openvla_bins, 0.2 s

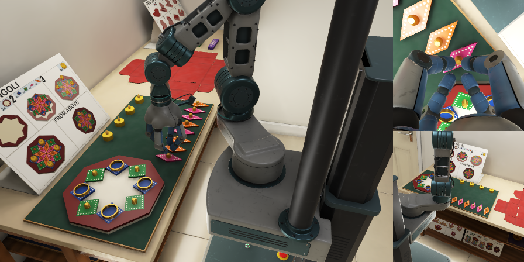R -94 45 959, 4 81 59, -28 57 -77, 20, tips 0 -20 157, 19 0 157, 0 19 157, -19 0 157. Base. Camera 665, -4 -81 -59

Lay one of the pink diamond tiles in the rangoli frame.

128 133 132 128 128 128 32 128 128 128 128 128 128 128 128 128 128 128 128 128 128 128
